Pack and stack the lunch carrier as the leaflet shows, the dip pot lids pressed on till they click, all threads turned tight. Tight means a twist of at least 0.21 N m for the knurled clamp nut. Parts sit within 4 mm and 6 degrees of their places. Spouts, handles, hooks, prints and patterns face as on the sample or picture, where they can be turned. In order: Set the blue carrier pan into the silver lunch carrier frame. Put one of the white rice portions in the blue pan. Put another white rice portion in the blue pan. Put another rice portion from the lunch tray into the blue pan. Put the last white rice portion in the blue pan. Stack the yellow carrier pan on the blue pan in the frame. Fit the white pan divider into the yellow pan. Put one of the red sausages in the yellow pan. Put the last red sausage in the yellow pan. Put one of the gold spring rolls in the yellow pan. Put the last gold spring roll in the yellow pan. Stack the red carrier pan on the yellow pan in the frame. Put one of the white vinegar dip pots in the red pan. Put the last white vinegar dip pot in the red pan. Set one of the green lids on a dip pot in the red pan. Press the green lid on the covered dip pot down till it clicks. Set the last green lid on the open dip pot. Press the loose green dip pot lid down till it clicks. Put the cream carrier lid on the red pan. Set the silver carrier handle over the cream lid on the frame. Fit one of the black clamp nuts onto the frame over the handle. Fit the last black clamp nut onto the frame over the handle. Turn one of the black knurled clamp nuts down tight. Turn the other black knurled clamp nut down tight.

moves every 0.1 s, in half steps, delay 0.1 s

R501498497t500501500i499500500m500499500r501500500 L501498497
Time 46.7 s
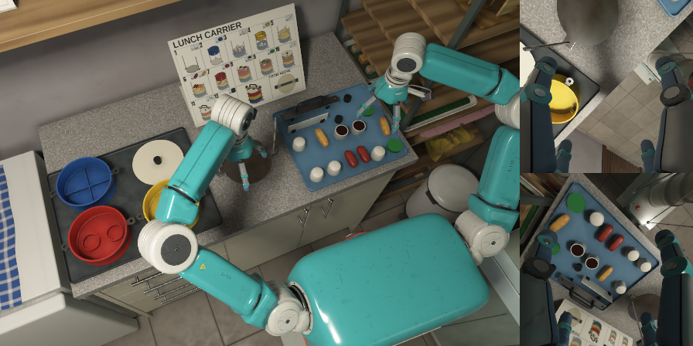C564 R582721409501600500406500467126t500427623i572500623m500572623r428500623e649682384 L485722370500600500594500533126t500573623i573500623m500427623r427500623e456684306

Rt500505500i494500501m500494501r506500501
Rt500522505i477500505m500477505r523500505
Rt500524505i477500505m500477505r523500505
Rt500522503i477500503m500478503r523500503
Rt500514500i477500500m500485500r519500500
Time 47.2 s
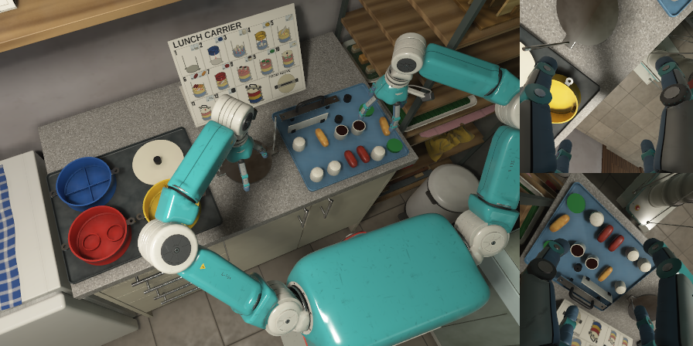C564 R582721409501600500406500467098t500445627i556500627m500556627r444500627e649682384 L485722370500600500594500533126t500573623i573500623m500427623r427500623e456684306

Rt500510499i477500499m500490499r514500499
Rt500509497i477500497m500492498r511500498
Rt500510496i478500495m500493498r509500498
Ri479500493m500493497r507500497
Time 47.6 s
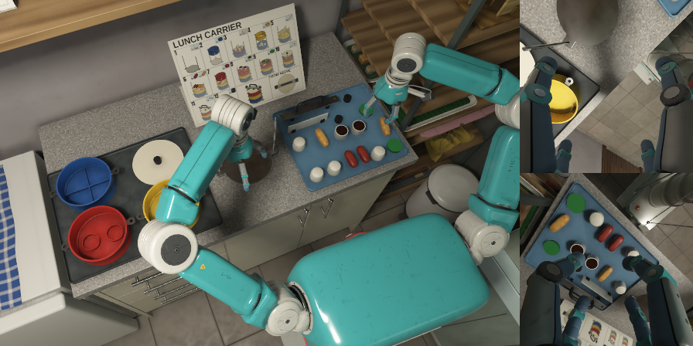C564 R582721409501600500406500467066t500461627i530500627m500540627r463500627e649682384 L485722370500600500594500533126t500573623i573500623m500427623r427500623e456684306

Rt500504498i480500491m500493497r506500497
Ri481500489
Ri482500488
Ri483500487
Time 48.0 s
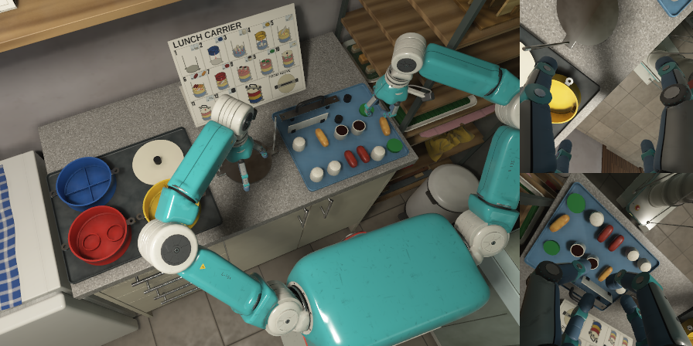C564 R582721409501600500406500467050t500469623i505500618m500532624r471500624e649682384 L485722370500600500594500533126t500573623i573500623m500427623r427500623e456684306

Ri485500486
R499496498i487500485
R501494497i491500487
Ri495500490
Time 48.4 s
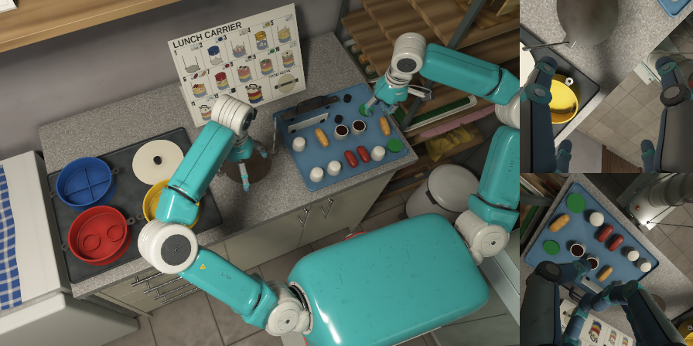C564 R582721409501600500406500467049t500469623i487500602m500532623r472500623e649682384 L485722370500600500594500533126t500573623i573500623m500427623r427500623e456684306

R501496497i498500492
Ri499500493
Ri500500493
Ri500500493 B500500501
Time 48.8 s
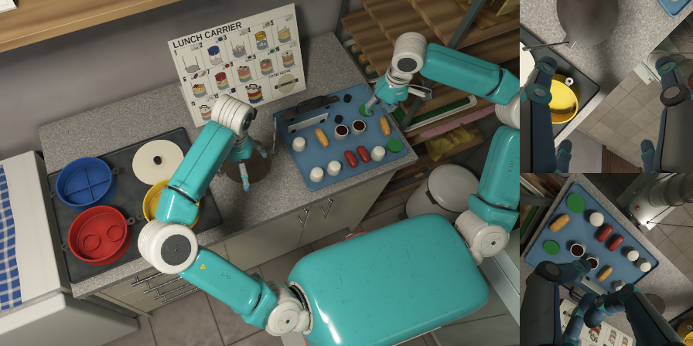C564 R582721409501600500406500467049t500469623i482500590m500532623r472500623e649682384 L485722370500600500594500533126t500573623i573500623m500427623r427500623e456684306

Ri500500493 B499500505
Ri501500493 B496500514
B494500526
R500496494 L500494494 B492501535
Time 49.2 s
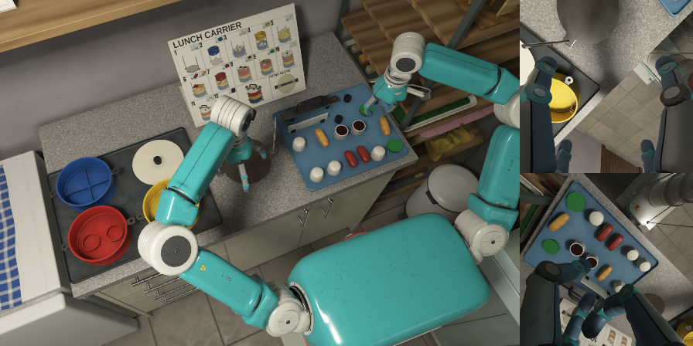C564 R581721409501600499406500465049t500469623i482500582m500532623r472500623e648682384 L484722368500600500594500534126t500573623i573500623m500427623r427500623e456684303

R499496496 L499496496 B489502543
B487503552
R499498498 B486504563
L499498498 B484505572
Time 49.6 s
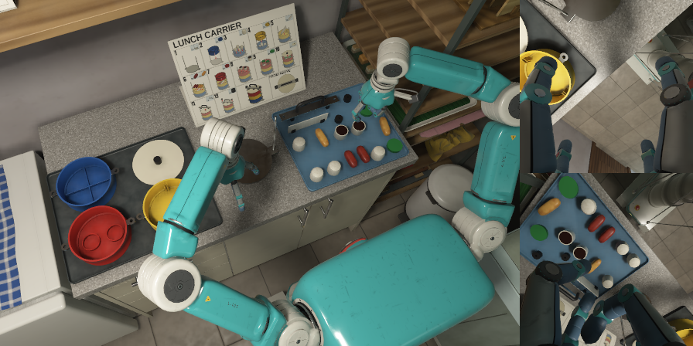C564 R571721404501600500411500455049t500469623i483500579m500532623r472500623e640682388 L479722353500600500590500544126t500573623i573500623m500427623r427500623e459684286

R498498501 B482506581
L499498498 B481508590
R499498498 B481509598
L499498498 B481511605
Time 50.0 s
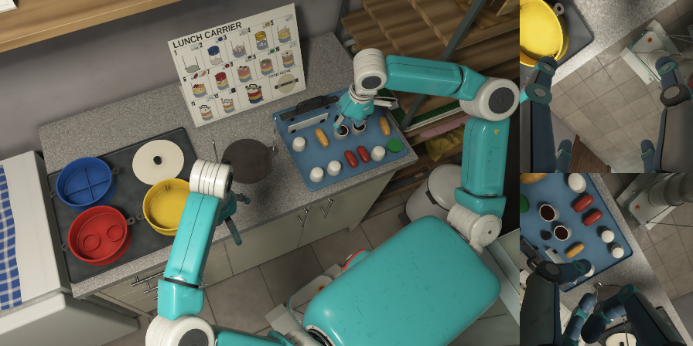C564 R557721396501600500420500441049t500469623i483500579m500532623r472500623e628682391 L476722330500600500581500559126t500573623i573500623m500427623r427500623e466684260

R497498499500498500500 L499498498500498500500 B481512609
B481514609
B482517605
B484519603
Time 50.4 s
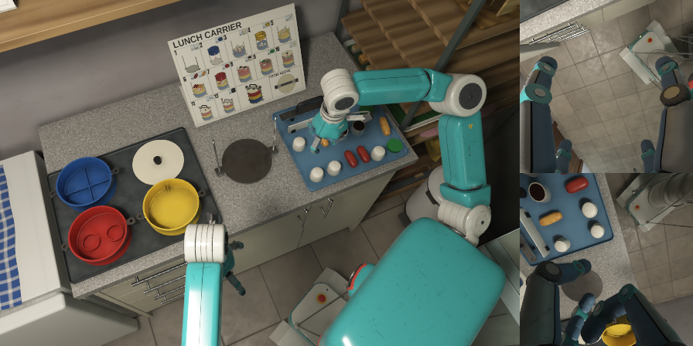C564 R540721381501600500436500423049t500469623i483500579m500531623r472500623e610682393 L476722298500600500564500577126t500573623i573500623m500427623r427500623e483684228

B486521601
B487522597
B488524590
B489526582
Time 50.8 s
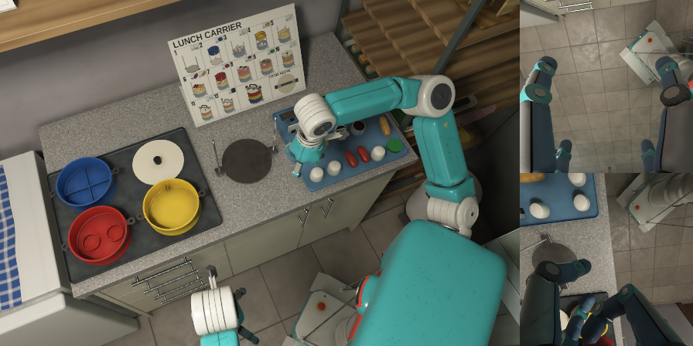C564 R526721366501600500454500411049t500469623i483500579m500531623r472500623e592682392 L481722271500600500547500588126t500573623i573500623m500427623r427500623e503684204

B491528573
B493529565
R500498500 B494531552
R501498502500502500500 L499498503500502500500 B496532534
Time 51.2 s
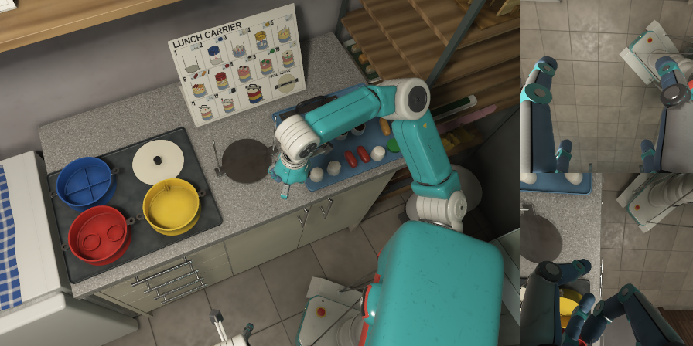C564 R517721353501600500469500405049t500469623i483500579m500531623r472500623e578682389 L488722252499600500532500595126t500573623i573500623m500427623r427500623e520684190

B499533524
R504498499 B503535515
L496500499 B508536508
B514536508
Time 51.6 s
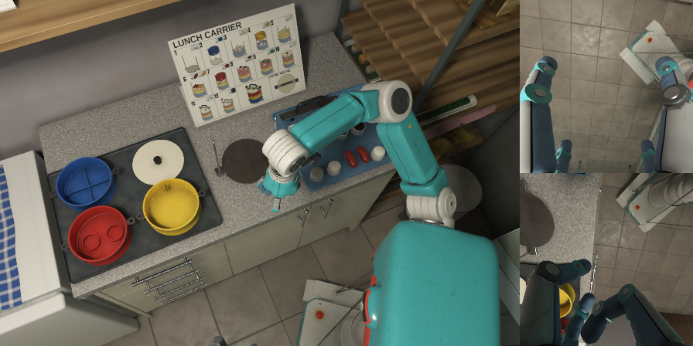C564 R511721345500600500477500403049t500469623i483500579m500531623r472500623e568682388 L491722242499600500523500597126t500573623i573500623m500427623r427500623e530684183

R499498504 B520537517
B525537528
R497498497 B530538538
L499498498 B534540545
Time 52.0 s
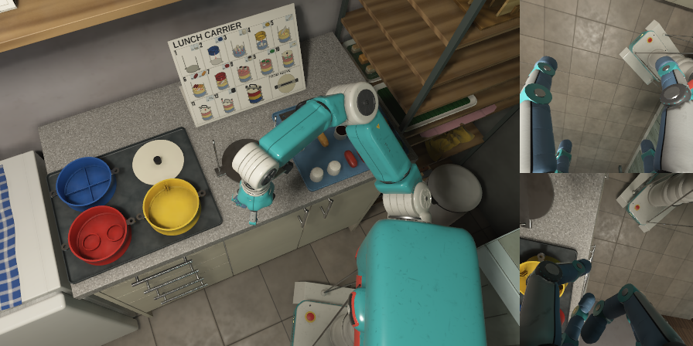C564 R495721337500600500488500401049t500469623i483500579m500531623r472500623e547682386 L487722232499600500512500599126t500573623i573500623m500427623r427500623e532684178

L499498498 B538541551
B540543554
B540544555
R499498498 B539546553
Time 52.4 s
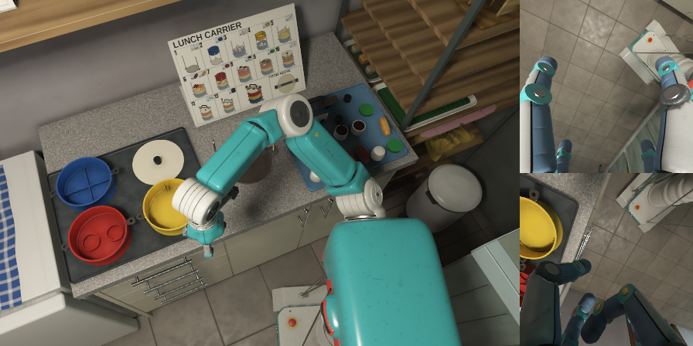C564 R468721317500600500509500400049t500469623i483500579m500531623r472500623e509682376 L482722213499600500491500600126t500573623i573500623m500427623r427500623e537684169

B537548548
B534550542
B529552534
B524553524
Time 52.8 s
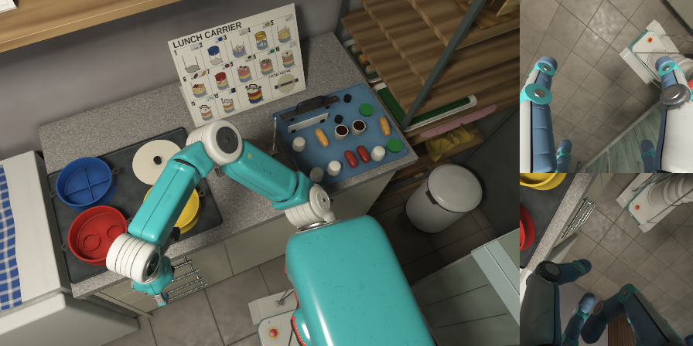C564 R444721292501600501530500405049t500469623i483500579m500531623r472500623e472682358 L480722193500600500470500595126t500573623i573500623m500427623r427500623e543684162

B518555513
B511556502
L503496503 B503558489
R508496506 B499558478
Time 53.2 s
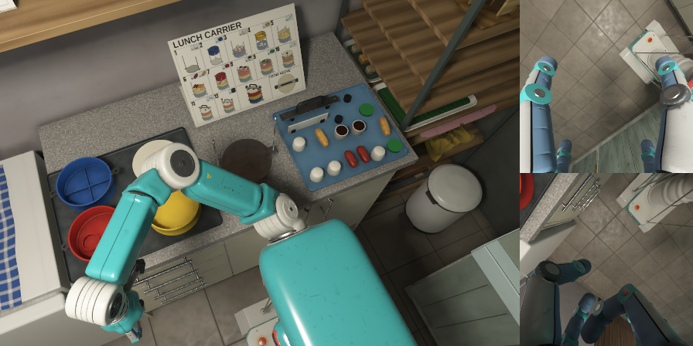C564 R433721276501600501541500409049t500469623i483500579m500531623r472500623e453682345 L480722183500600500460500592126t500573623i573500623m500427623r427500623e547684159

B498557482
B498555503
B501555492
B504555471
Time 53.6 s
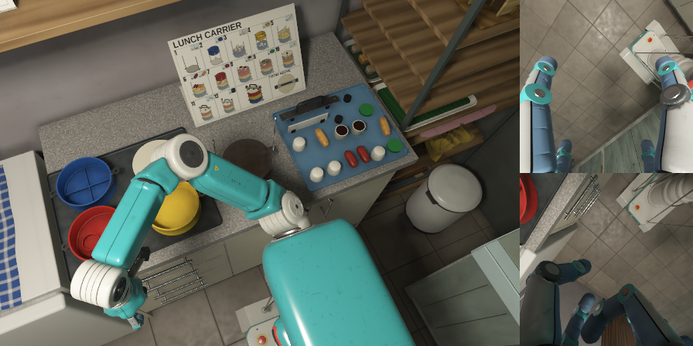C564 R434721283500600500536500407049t500469623i483500579m500531623r472500623e457682350 L475722186500600499465500594126t500573623i573500623m500427623r427500623e540684159

B506555448
R500496506 L499496504 B506555433
B506553426
R501498502 L498498501 B506551422
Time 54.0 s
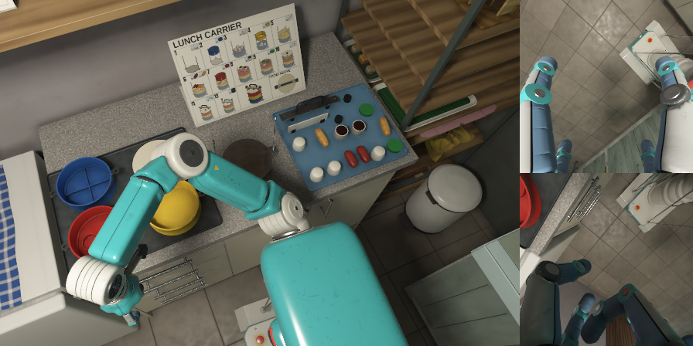C564 R432721287500600501531500405049t500469623i483500579m500531623r472500623e459682353 L468722189499600500470500595126t500573623i573500623m500427623r427500623e531684158

L499498503 B507549416
B508547411
B508545406
B508542401
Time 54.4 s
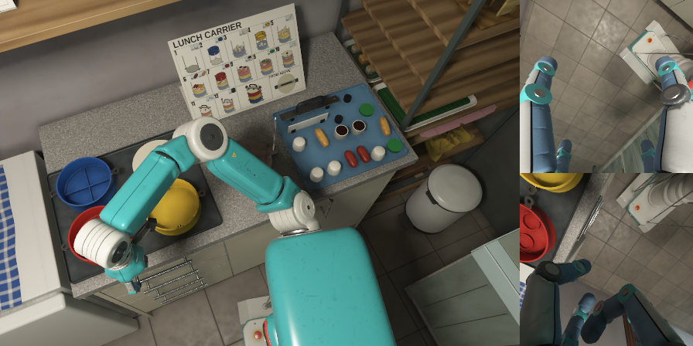C564 R432721303500600500515500401049t500469623i483500579m500531623r472500623e469682364 L452722200499600500485500599126t500573623i573500623m500427623r427500623e509684160

R501498502 L501498502 B508539397
L501498502 B509536395
B510532393
B510529391
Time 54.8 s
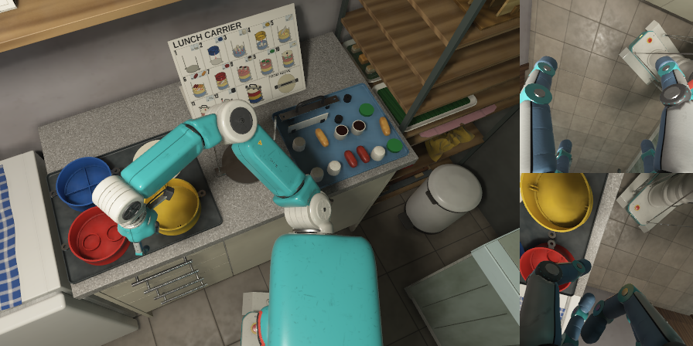C564 R436721324500600500493500400049t500469623i483500579m500531623r472500623e486682376 L433722219499600500507500600126t500573623i573500623m500427623r427500623e480684167

L501498502500502500500 B511526389
L501498502 B512522390
R501498502 B513519390
B514516388
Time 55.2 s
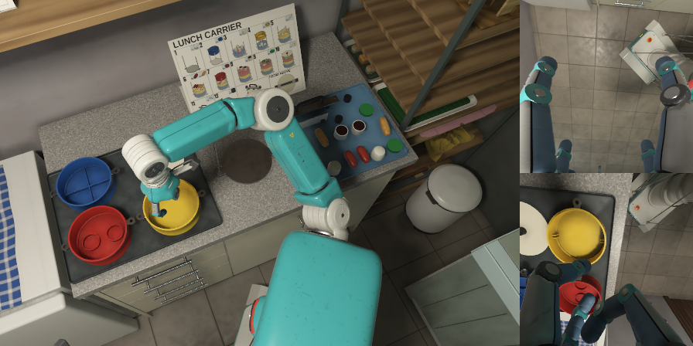C564 R446721346501600500469500405049t500469623i483500579m500531623r472500623e506682384 L418722245499600500532500595126t500573623i573500623m500427623r427500623e450684183

B515512392
B515509395
B515506400
B516503408
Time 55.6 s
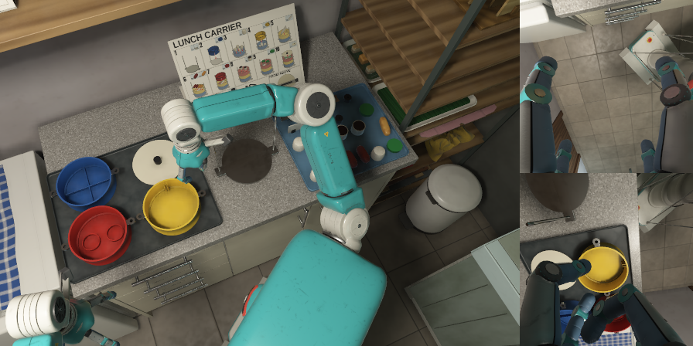C564 R462721367501600500445500416049t500469623i483500579m500531623r472500623e531682387 L408722277500600500556500583126t500573623i573500623m500427623r427500623e423684208

B516500416
B516497420
B516495426
B515493436
